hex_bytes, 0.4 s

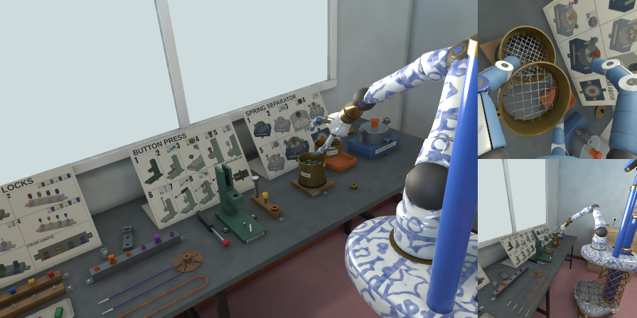R 242 640 1280, -45 76 47, 37 -32 87, 107, tips 0 -62 146, 49 29 147, -55 34 146. Base. Camera 828, -5 47 88, 99 11 0

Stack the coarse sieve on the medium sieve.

9B36D097682C79284E5AF800800800800800800800800800800800800
